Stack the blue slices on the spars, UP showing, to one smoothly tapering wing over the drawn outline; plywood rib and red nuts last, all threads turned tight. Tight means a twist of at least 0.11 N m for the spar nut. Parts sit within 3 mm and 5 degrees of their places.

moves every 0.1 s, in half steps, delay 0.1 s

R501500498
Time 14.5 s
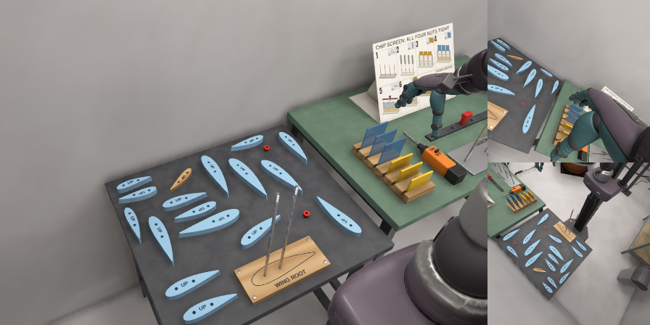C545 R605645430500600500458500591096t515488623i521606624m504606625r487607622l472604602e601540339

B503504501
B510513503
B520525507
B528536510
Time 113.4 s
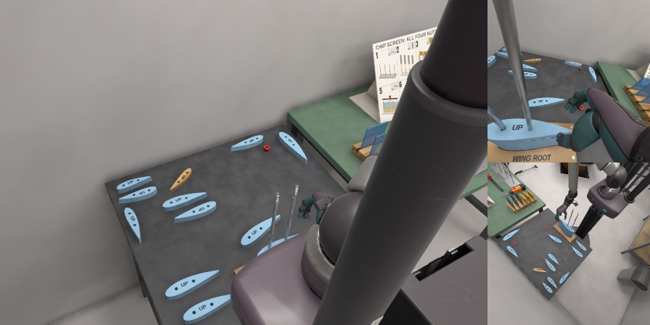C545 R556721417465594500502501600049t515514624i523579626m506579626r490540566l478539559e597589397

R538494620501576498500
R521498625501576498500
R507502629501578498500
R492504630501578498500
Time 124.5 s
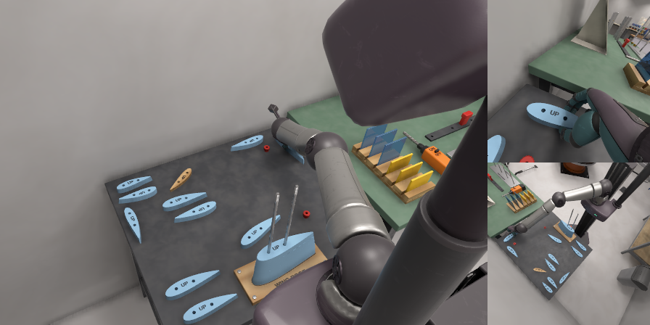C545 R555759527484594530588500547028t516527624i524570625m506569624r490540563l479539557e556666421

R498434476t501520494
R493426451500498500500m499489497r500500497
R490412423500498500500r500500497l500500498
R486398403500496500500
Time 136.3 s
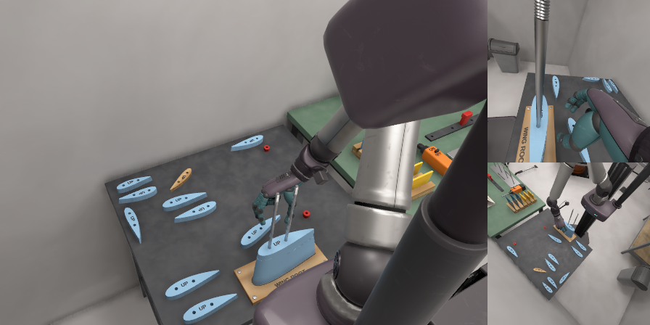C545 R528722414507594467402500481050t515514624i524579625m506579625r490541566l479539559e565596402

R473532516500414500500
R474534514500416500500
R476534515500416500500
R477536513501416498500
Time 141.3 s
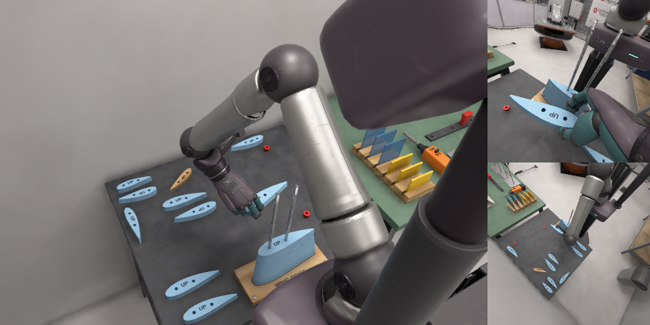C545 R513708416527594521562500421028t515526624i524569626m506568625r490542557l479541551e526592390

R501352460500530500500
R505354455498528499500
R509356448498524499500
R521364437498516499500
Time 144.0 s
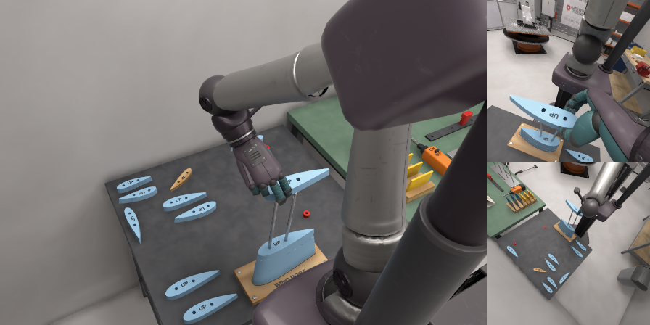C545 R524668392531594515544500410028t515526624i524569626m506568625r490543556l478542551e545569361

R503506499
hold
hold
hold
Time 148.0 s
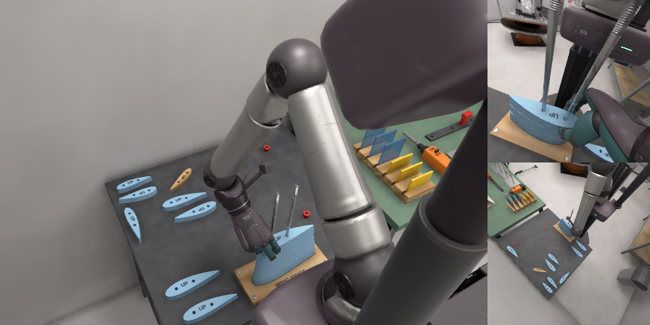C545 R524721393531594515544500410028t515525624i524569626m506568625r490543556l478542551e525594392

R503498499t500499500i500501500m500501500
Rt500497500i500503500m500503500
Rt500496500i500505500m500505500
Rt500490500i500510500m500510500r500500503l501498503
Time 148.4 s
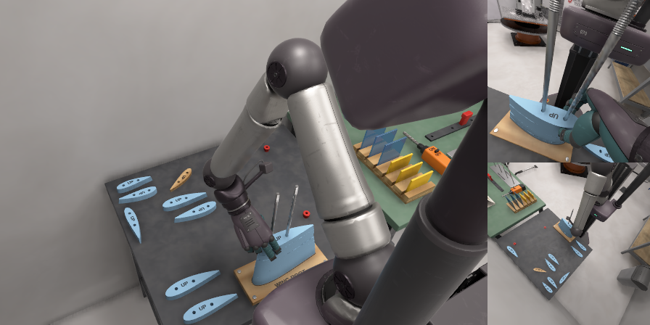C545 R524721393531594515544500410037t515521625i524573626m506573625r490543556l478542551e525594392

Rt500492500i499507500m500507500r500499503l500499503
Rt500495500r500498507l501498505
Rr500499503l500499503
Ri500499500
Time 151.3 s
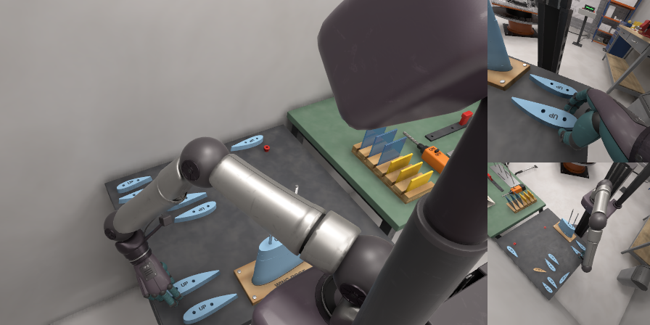C545 R464760381531594515543500410037t515523624i523574625m506575625r490541565l479539559e488645387

Ri500502500
hold
Rt500497500
Rm500502500
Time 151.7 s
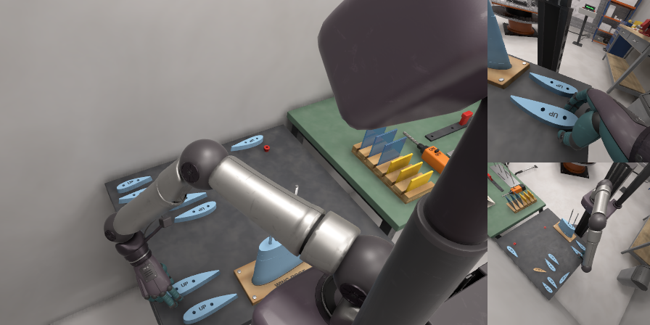C545 R464760381531594515543500410042t515518624i524575625m506575625r490541566l478539559e487645387

hold
Rt500513500i500488500m500488500
Rt500512500m500488500
Rt500512500i500488500m500488500
Rt501505498i500499499m500500499
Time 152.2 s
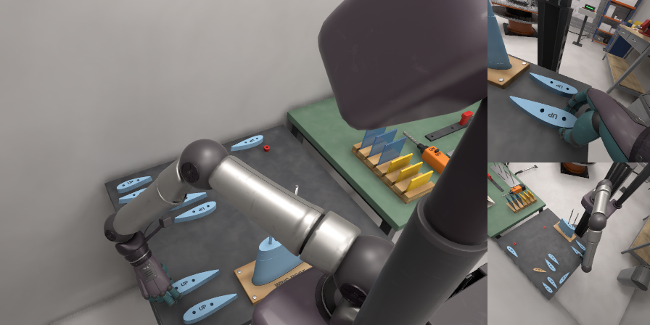C545 R464760381531594515543500410029t515524625i524568626m507567626r490541566l478539559e488645387

Rt502515495i499496498m499497497r500500497l501500498
Rt503523492i498492496m499493495
R503486499t502518495m499493497r500500497l501500497
R503464499t501512497i499491498m500494498r500500497l501500497
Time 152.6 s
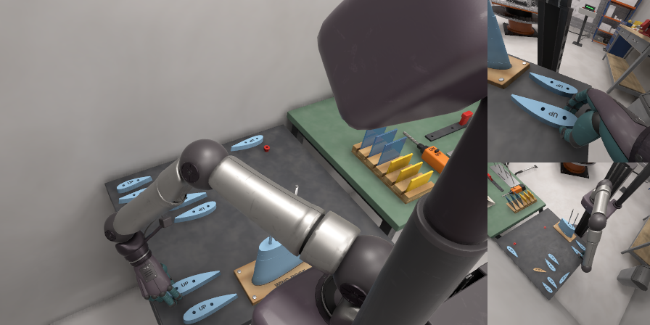C545 R464760381531594515543500410027t515527624i523569625m506568625r490540563l479539557e488645387

R508438501
R522422503i499492498r500500497l500500498
R538404506i499492498r500500497l500500498
R551386511
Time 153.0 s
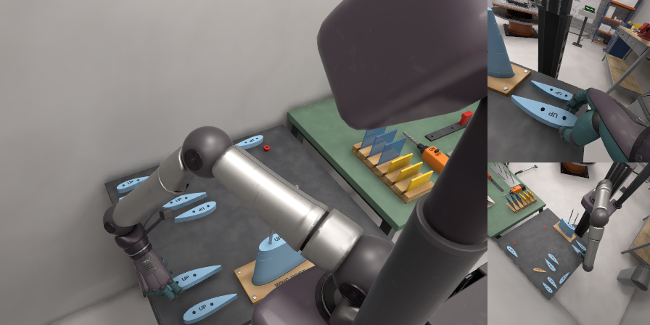C545 R466749381530594515543500410027t515526624i523569625m506568625r490540560l479540554e491633388

R556372515r500501497l500501498
R559364518t501515496i499491498m500494498l500501498e559376494
R558360517t501518495i499490498m500492498e561382487
R555358518t501520494i499489497m500491497r499501499l500501499
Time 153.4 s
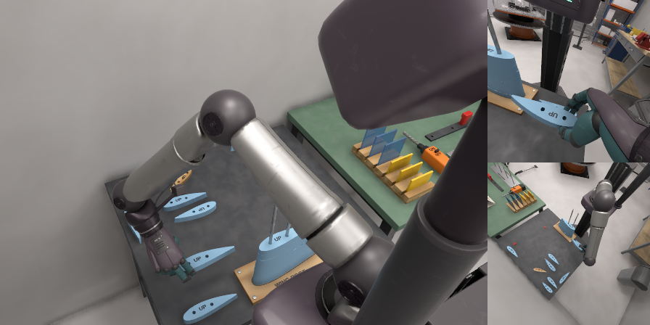C545 R475727384530594515543501410027t515527624i523569625m506568625r490541557l479540552e501612388

R553358518l500501499
R552358515t502521494i499487497m499490497r499501499
R551358513r500502499
R551358511
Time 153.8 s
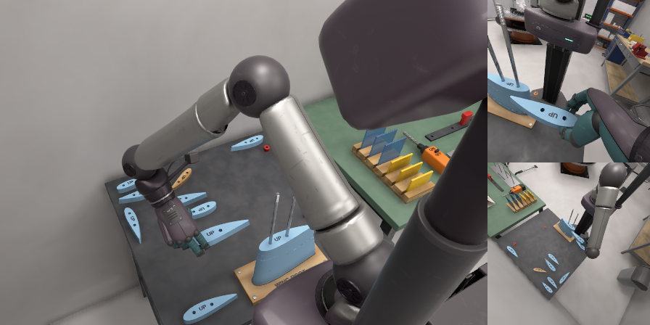C545 R484703387530594515543501410026t514526624i524568625m506568625r490542556l478541551e514594384

R552358509
R555358506
R561362501
R573368497
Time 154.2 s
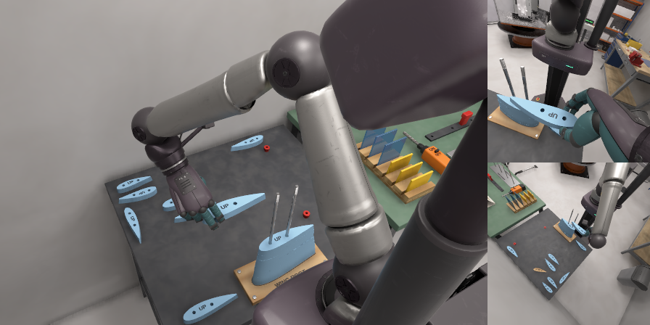C545 R492679388530594515543500410026t514526624i524568625m506567625r490543556l478541551e527580375

R589386492
R612410487
R621444486
R618480487
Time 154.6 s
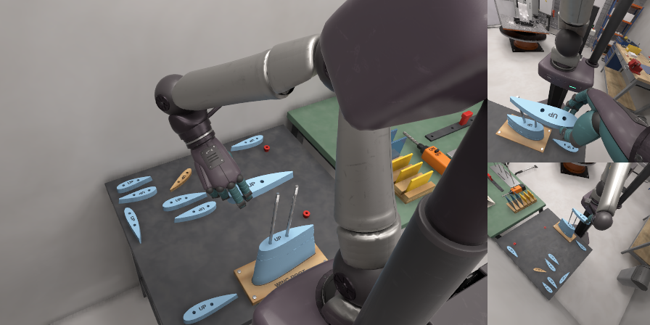C545 R509662387530594515543501410026t514526624i524568625m506567625r490543556l478541551e542570362

R598506491
R576518494
R550516496
R528510499t502515496i498492498m500494498
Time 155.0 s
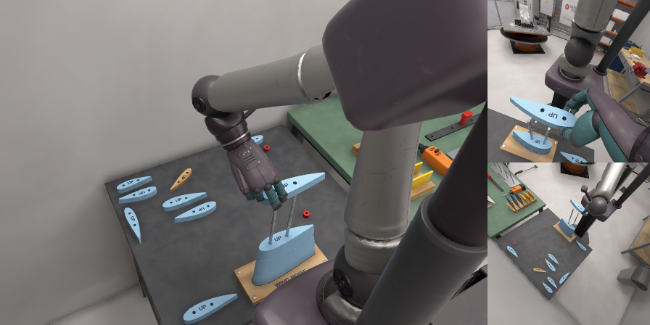C545 R523664386530594515543500410026t514526624i524568625m506567625r490543556l478541551e548567356

hold
R504500499
hold
hold
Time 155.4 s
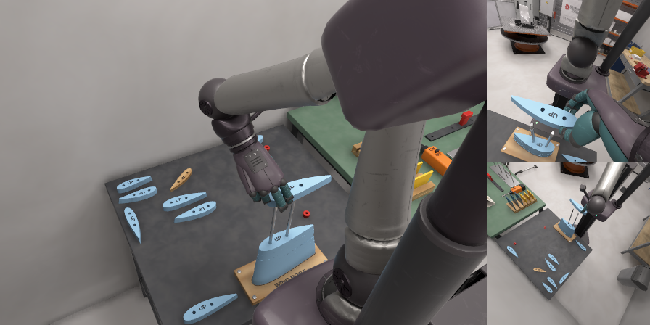C545 R524664385531594515543500410027t515526624i523568625m506567625r490543556l478541551e548567355

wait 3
R502502520500498500500
R500506538
R501510542
R502510530
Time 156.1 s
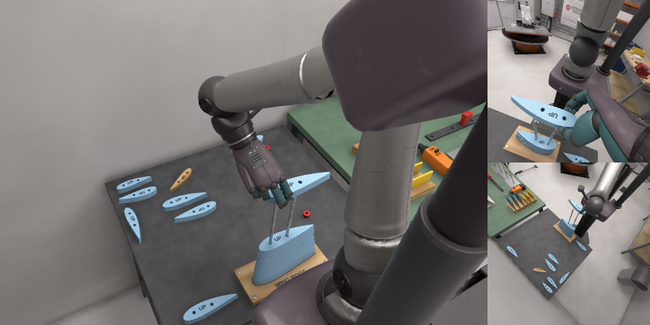C545 R524666391531594515544500410027t515526624i523568625m506567625r490543556l478541551e547568359

R503510516
R503508505
R502510501502498501500
R503510499
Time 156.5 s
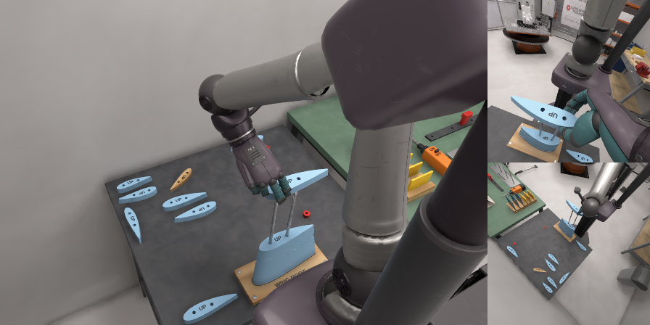C545 R524667392531594515544500410027t515526624i523568625m506567625r490543556l478541551e546569361

R503510497
R503510497500500500500t500515496
hold
R503504499
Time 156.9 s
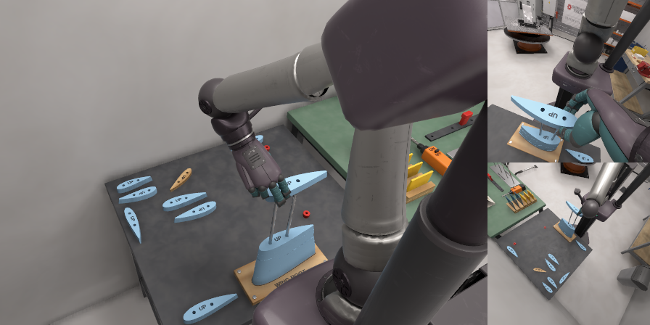C545 R524669392531594515545500410027t514526624i523568625m506568625r490543556l478541551e546569362

hold
hold
hold
R503522503e486506510
R504542506
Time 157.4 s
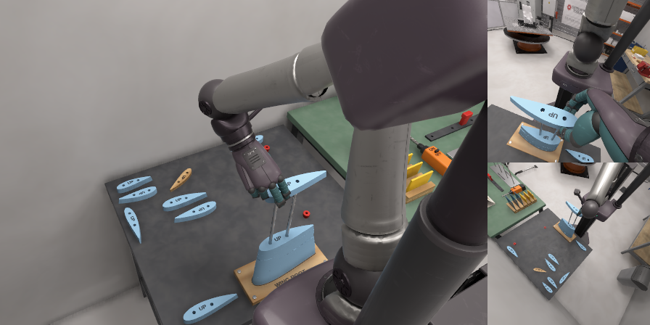C545 R524670392531594515544500410027t514526624i523568625m506568625r490543556l478541551e545570362

R504540506
R502520501t501516496i500490497
R500504494m500493498
R498500487t502518495i499488497m500492497
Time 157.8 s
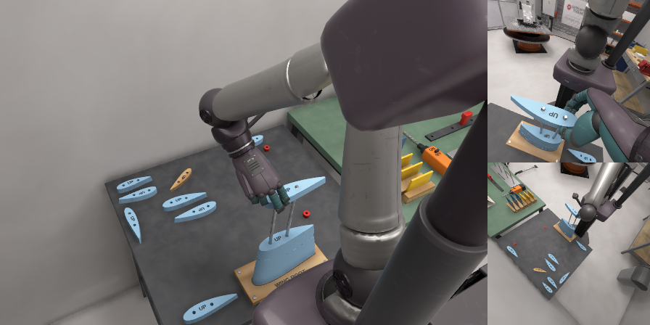C545 R524675392531594515544500410027t514526624i524568625m506568625r490543556l478541551e543571365

R496500494t502520494m500491497
R497498503t502518495i498489497m500492497
R506500502t501521494i498489497m499491497
R513500498t501522494i498488497
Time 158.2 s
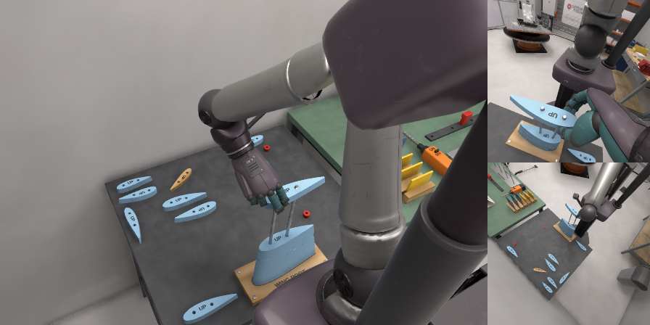C545 R524675392531594515544500410026t514526624i523568625m506568625r490543556l478541551e543571365

R509504497
R503506499t502515496i499491497m500494498
R498506499t502516496
Rt502515496i500492498
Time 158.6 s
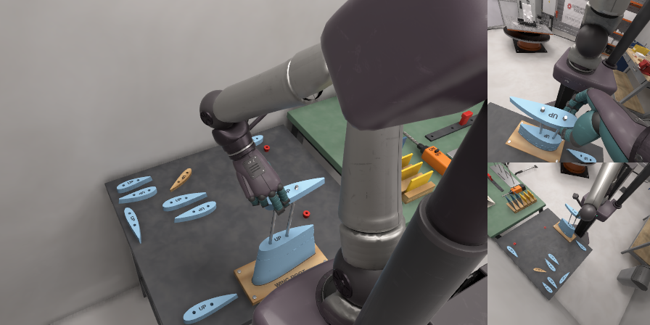C545 R524676392531594515544500410027t514526624i523568625m506568625r490543556l478541551e543571365

hold
hold
R503504499
R503526499
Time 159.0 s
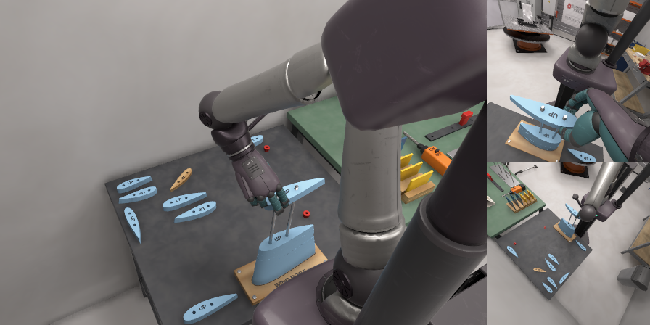C545 R524676392531594515544500410027t514526624i524568625m506568625r490543556l478541551e543571365

R503552499
R503580499
R503596499
R503604499
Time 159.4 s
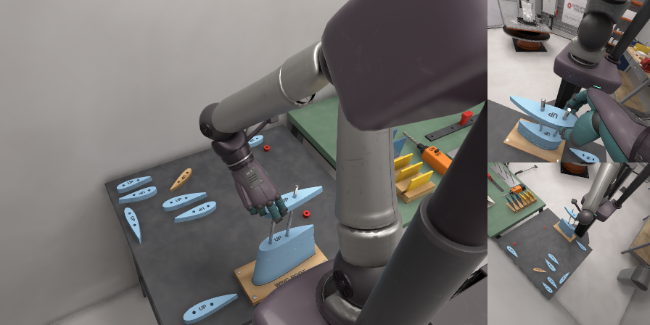C545 R524687392531594515544500410027t514526624i524568625m506568625r490543556l478541551e539575372

R503608499t502518495i499491498m500492497
R503608499t502520494i498490498m500491497
R503606499t503522493i498488497m499490496
R503588499
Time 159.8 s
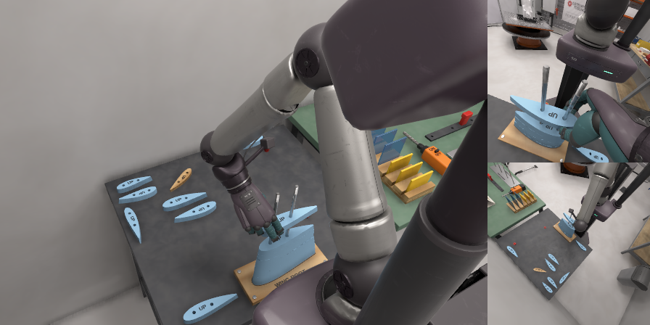C545 R524708392531594515544500410026t515527624i523568625m506567625r490543556l478541551e532584384

R503568499
R503542499t502522493
R503526499t502518495i499490498m500492498
Rt501515496i499492498m500493498
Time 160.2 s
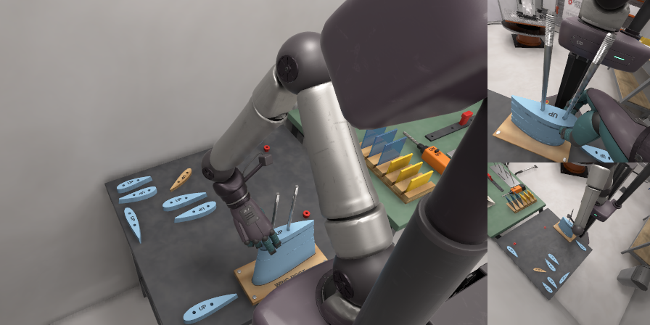C545 R524715392531594515544500410026t515527624i523568625m506567625r490543556l478541551e528590389

hold
R503500499
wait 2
Rt501508498i500496499m500496499
Rt501500500i500500501m500499500
Rt500498500i500502500m500502500
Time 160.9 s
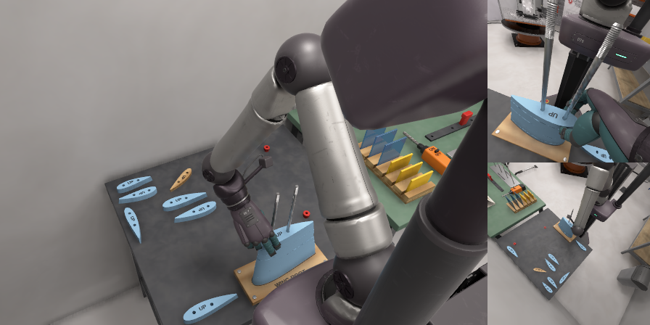C545 R524716392531594515544500410028t515526624i523569626m506568625r490543556l478541551e528590390

Rt500496500i500504500m500504500
R503498499t500491500i500509499m500510500r500499502l500499501
Rt500491500r500500504l501497503
Rt500494500i500505500r500499504l501498505
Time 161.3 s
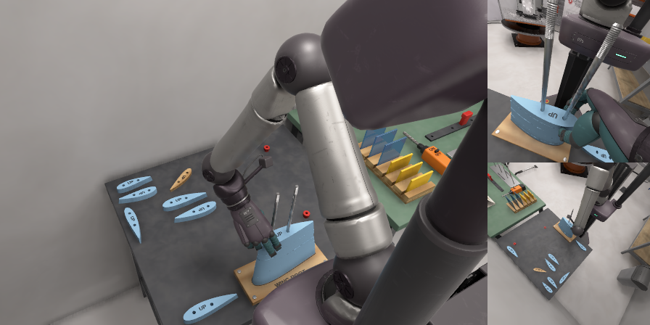C545 R524716392531594515544500410041t515519624i523575625m506575626r490543557l478541552e528590390

Rt500498500i500501500m500501500r500498506
Rr500498505l500500502
Rr500500503l500500502
R488496492r500500502
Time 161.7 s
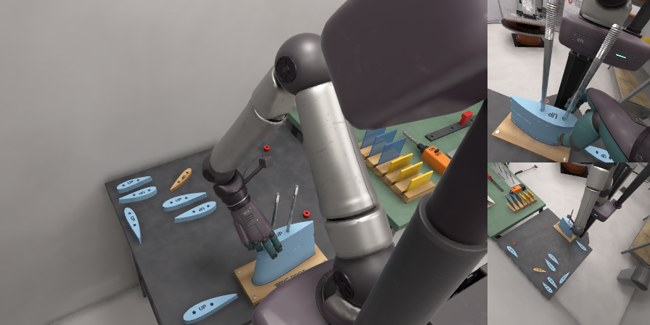C545 R524716392531594515544500410048t515515624i523578625m506578626r490541563l479539556e528590390

R461492476r500500502l500500502
R432500458
R410520442500502500500r500499501l501500502
R399548436r500499501
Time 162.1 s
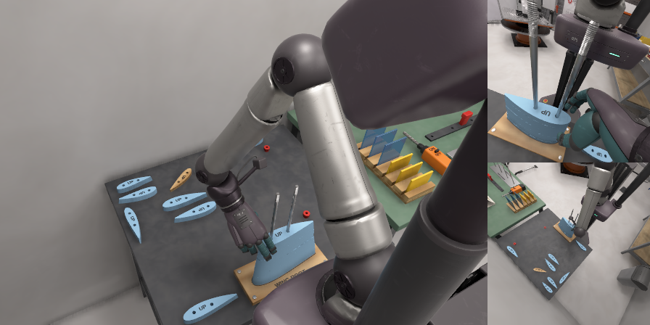C545 R517715388531594515544500410048t515515624i523578625m506578626r490541565l478539558e523592389

R399572436
R404588440500502500500
R411598445499504502500e410594505
R414602448499504502500
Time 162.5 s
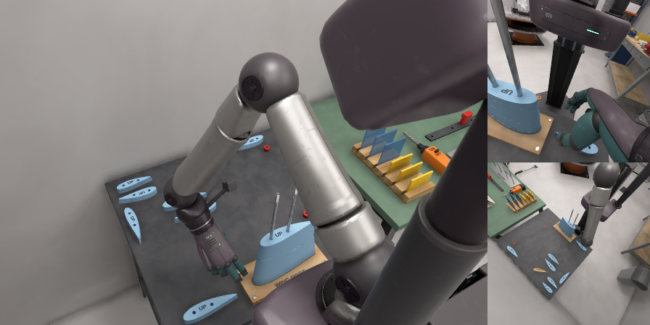C545 R500727378532594515543500410048t515515624i523578625m506578626r490540566l479539559e508606390

R415604450
R420600454499502502500
R427590459
R442572466
